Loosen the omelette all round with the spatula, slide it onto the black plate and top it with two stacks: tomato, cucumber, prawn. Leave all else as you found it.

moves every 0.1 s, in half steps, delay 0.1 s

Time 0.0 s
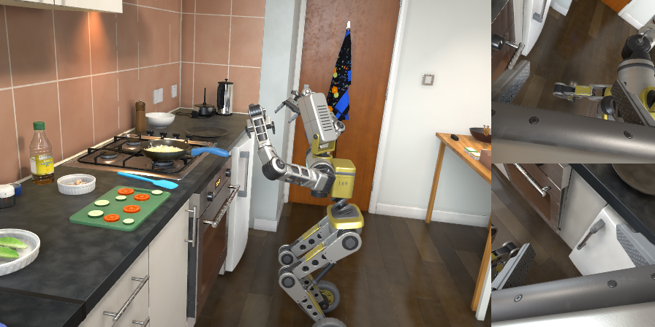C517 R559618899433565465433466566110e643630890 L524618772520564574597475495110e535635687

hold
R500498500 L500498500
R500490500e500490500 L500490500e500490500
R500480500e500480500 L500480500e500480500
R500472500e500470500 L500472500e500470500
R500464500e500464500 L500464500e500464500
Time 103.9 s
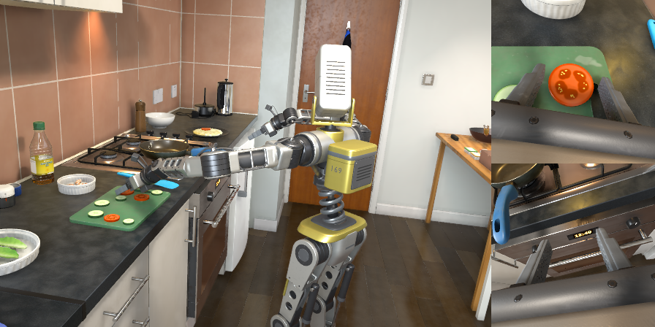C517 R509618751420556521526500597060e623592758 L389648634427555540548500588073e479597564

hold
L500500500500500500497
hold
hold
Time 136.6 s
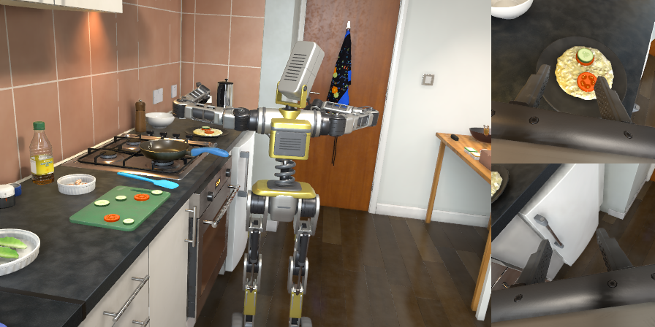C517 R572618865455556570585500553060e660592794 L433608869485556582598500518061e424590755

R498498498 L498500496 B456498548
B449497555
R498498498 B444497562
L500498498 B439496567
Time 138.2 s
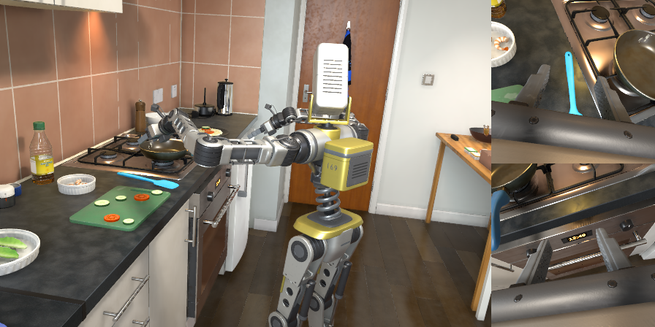C517 R508617752420556521525500597060e621592761 L405607659433555550560500580061e476590570

L500502506 B483500518
R500502504 B493500508
R502502504 L498502506500500498500
hold
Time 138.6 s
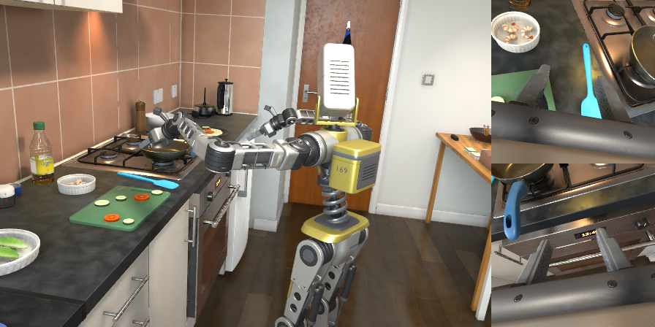C517 R508618746419556518522500598060e621592759 L407608650432556547557500582061e481590564

hold
hold
hold
hold
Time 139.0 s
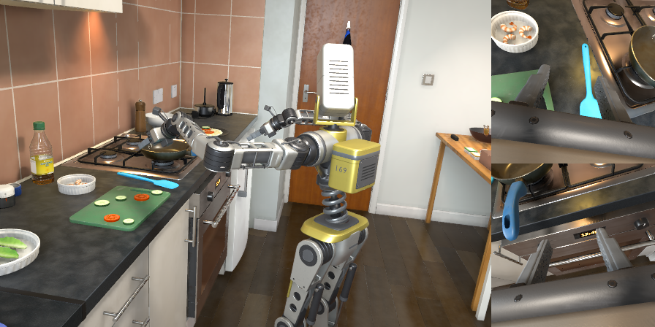C517 R508618747419556518522500598060e621592759 L407608651432556547557500582061e481590564

hold
hold
hold
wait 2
L498502498500500500503
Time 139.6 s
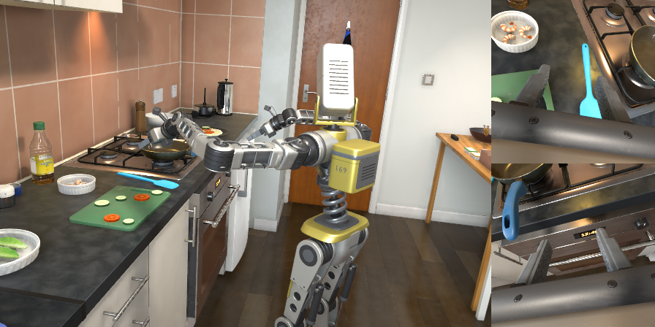C517 R508618746419556518522500598060e621592759 L407608651432556547557500582061e481590564

L491510481500496500500
L480522463500492500500
L468536440500488502500
L457548423500484502500
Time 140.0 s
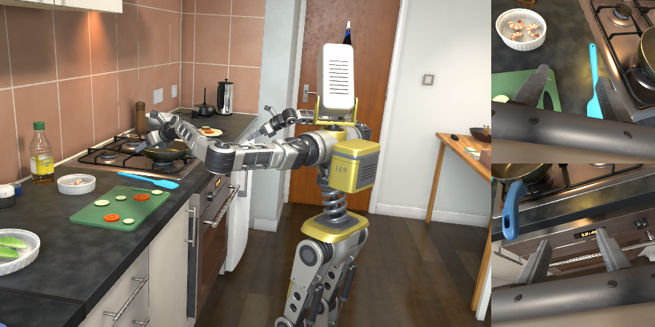C517 R508618746419556518522500598060e621592759 L403612643429556544552500585064e483592561

L450556408502480502500
L448556402502478502500
L449558400500478502500
L448558402500478502500
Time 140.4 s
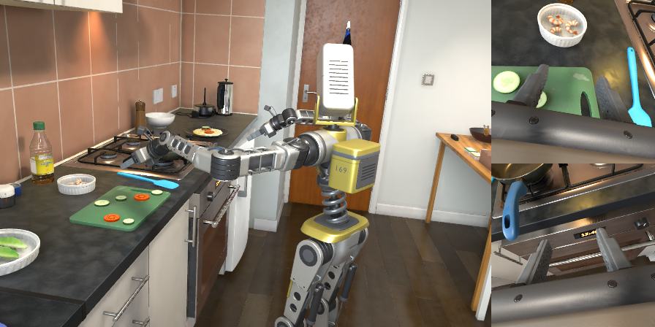C517 R508618746419556518522500598060e621592759 L392625623423554532539500592064e487595555

L452556409500480502500
L456550415500482502500
L467538432500486500500
L475528452500490500500
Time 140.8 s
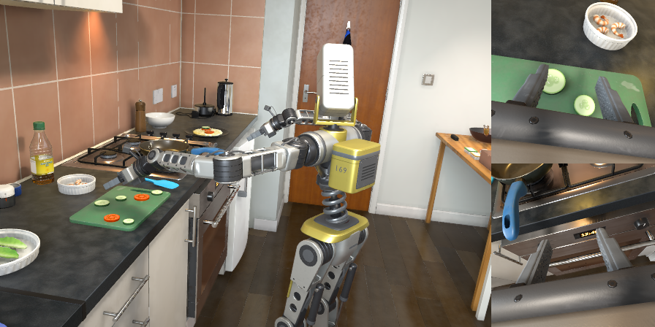C517 R508618746419556518522500598060e621592759 L383635604419554522526500597064e488596554

L488514477500494500500
L496504494
hold
hold
hold
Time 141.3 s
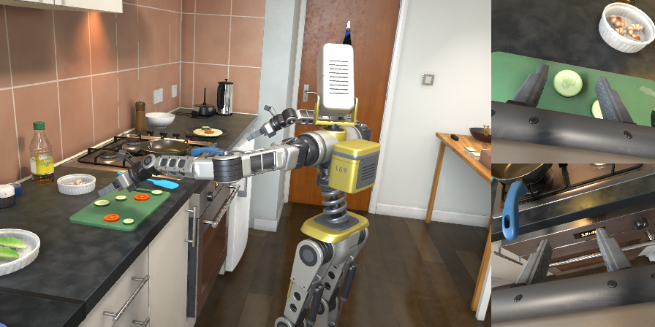C517 R508618746419556518522500598060e621592759 L381637601418554520524500597064e488596554

hold
L500498502
hold
hold
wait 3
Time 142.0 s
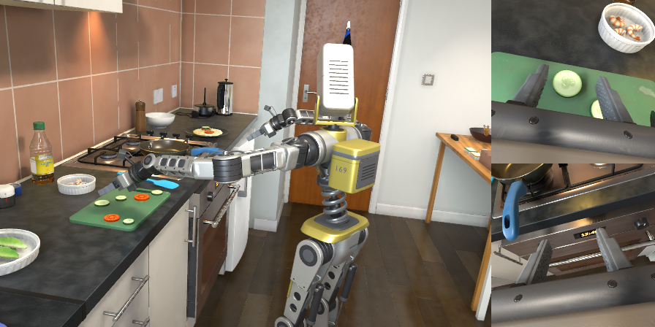C517 R508618746419556518522500598060e621592759 L381637602418554520524500597064e488596555

hold
L492508501
L484516503500500502500
L480524505
L480528503
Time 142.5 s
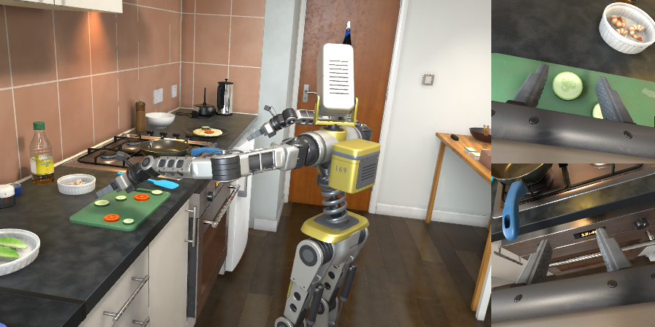C517 R508618746419556518522500598060e621592759 L378640602418553520524500597064e486596557

L484528501
L492526501
L498522502
L500520500
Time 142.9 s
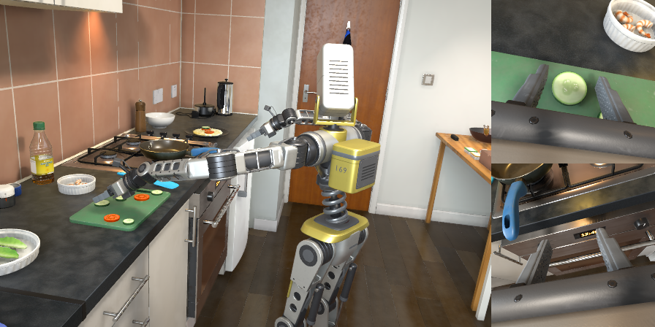C517 R508618746419556518522500598060e621592759 L376646602418553520524500597064e483597560

L500516500
L500512500
L500506500
hold
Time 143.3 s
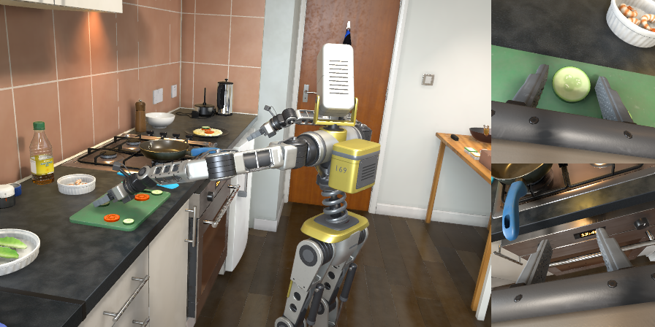C517 R508618746419556518522500598060e621592759 L376648602418553520524500597064e483597561

hold
L500500500500500500485
hold
hold
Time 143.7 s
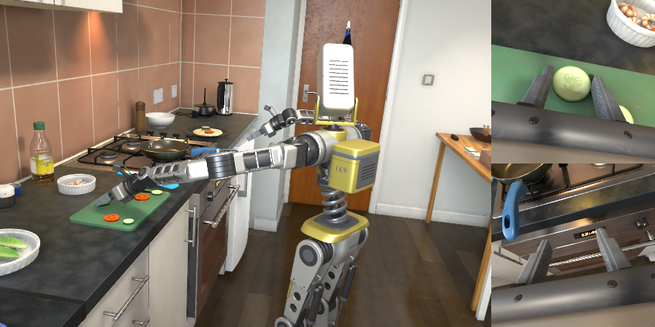C517 R508618746419556518522500598060e621592759 L376648602418553520524500597049e483597561

hold
L500498500
L500490500
L500480500
L500472500
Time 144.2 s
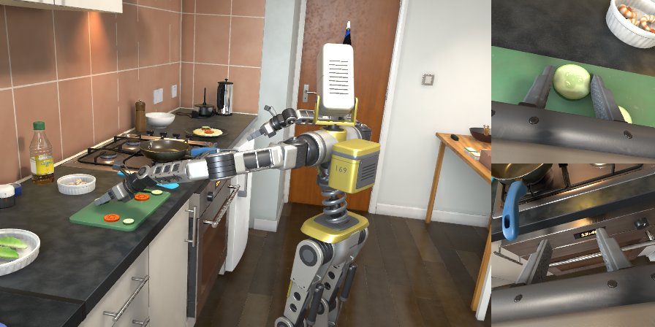C517 R508618746419556518522500598060e621592759 L376646602418553520524500597049e483597560

L500468500
L500470500
L500476500
L500488500
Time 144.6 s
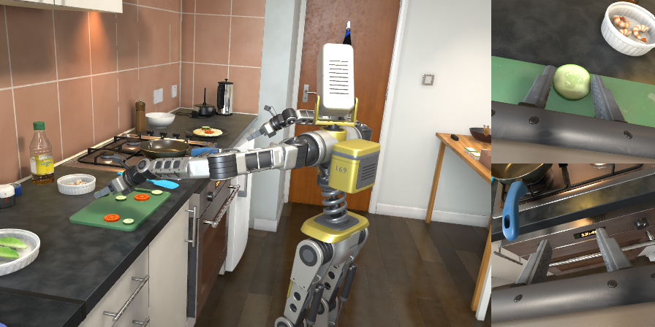C517 R508618746419556518522500598060e621592759 L376640602418553520524500597049e484596559

hold
hold
L511492519502504500500
L524482538500508500500
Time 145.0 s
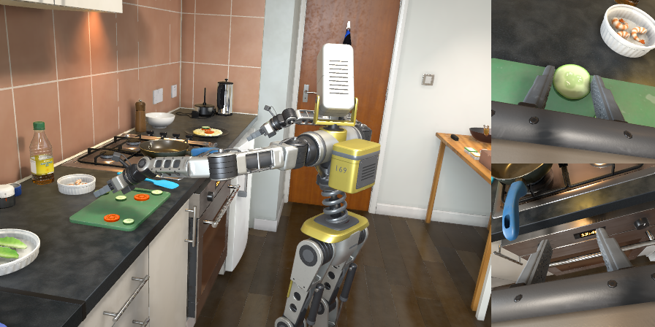C517 R507618746419556518522500598060e621592759 L377639604418553521525500597049e484596559

L538472559500512498500
L549466575500516498500
L556460590500520498500
L560458594498522498500
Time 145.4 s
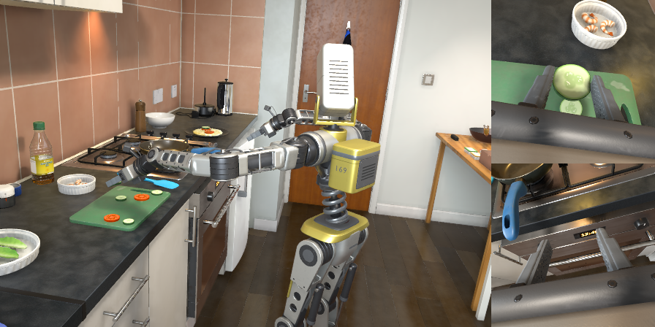C517 R508618746419556518522500598060e621592759 L387632619421554530536500593049e486596557

L563456599498522498500
L564456597500520498500
L558458590500520498500
L553464582498518498500
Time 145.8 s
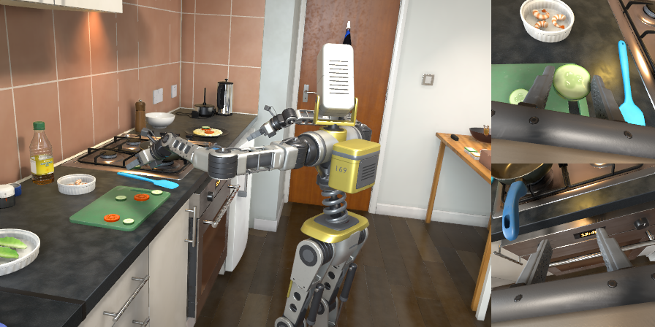C517 R508618746419556518522500598060e621592759 L400622640428555542550500587049e483594560

L544472567500514498500
L531480546500510500500
L514488523500506500500
hold
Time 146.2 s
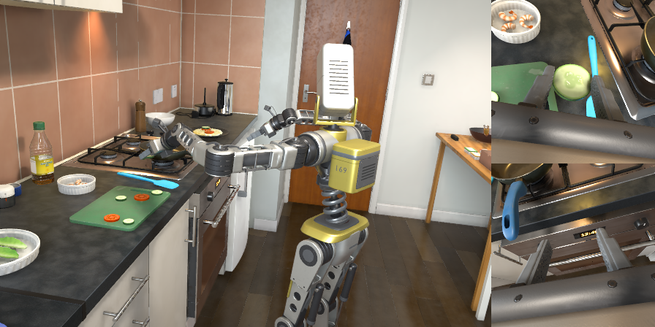C517 R508618746419556518522500598060e621592759 L407618651431556547556500583049e481593563

hold
hold
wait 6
B502500498
B509500491
